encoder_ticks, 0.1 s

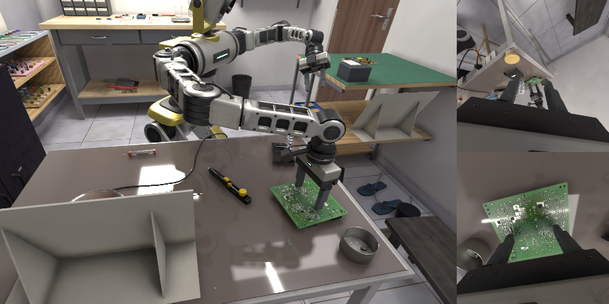R joints 90 39 -95 64 -88 86 155, 562 -294 764, 0 0 -100, -76 64 0, 80. L joints 100 72 -92 120 -71 51 124, 436 169 894, 33 -62 -71, 90 -1 43, 48. Torso joints 243. Base. Camera 609 -846 1242, -39 73 -57, 87 49 3
3071,2496,969,2778,1048,3023,3810,80,3188,2866,999,3410,1240,2633,3462,48,243,0,0,2048

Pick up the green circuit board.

3059,2494,967,2775,1044,3010,3809,80,3188,2866,999,3410,1240,2633,3462,48,243,0,0,2048
